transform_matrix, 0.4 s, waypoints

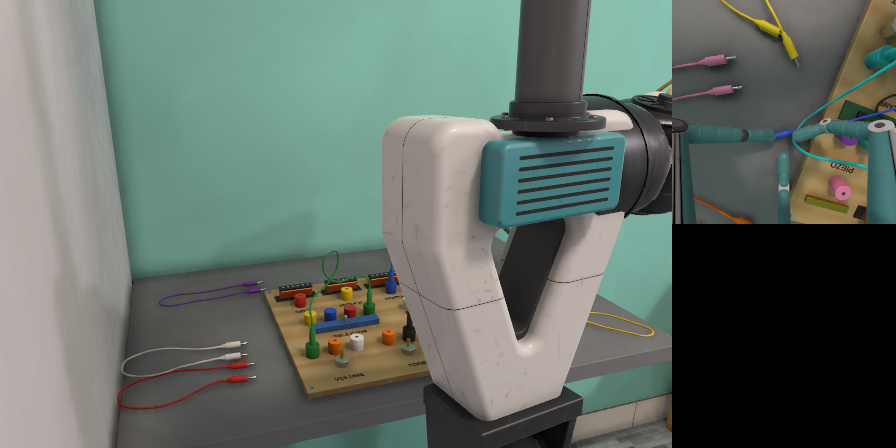R 484 -411 9, -10 4 -99, 31 95 1, 25, tips 0 -19 168, 16 10 167, -17 10 168. Base. Camera -342 344 516, 86 -41 -31, -43 -90 -1
matrix: -0.945 0.309 -0.103 0.484 0.307 0.951 0.040 -0.411 0.110 0.006 -0.994 0.009; gripper: 0.025; thumb: 0.000 -0.019 0.168; index: 0.016 0.010 0.167; middle: -0.017 0.010 0.168
base: 0.000 0.000 0.000

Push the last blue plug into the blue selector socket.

matrix: -0.687 0.721 -0.092 0.486 0.714 0.693 0.101 -0.410 0.137 0.003 -0.991 0.003; index: 0.016 0.009 0.167; middle: -0.017 0.010 0.167
